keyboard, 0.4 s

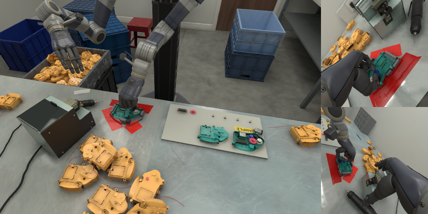R -327 418 639, 19 94 -29, 51 -34 -79, 96, tips 15 -12 123, 21 106 124, 4 106 125, -13 107 122, -28 104 102. L -129 572 571, 1 100 0, 57 -1 82, 1, tips 18 -34 106, 19 -56 108, 7 -45 63, -10 -43 56, -22 -41 51. Base. Camera 611, 0 71 70, 100 0 0

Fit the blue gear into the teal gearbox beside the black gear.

L> d1 s1 x1
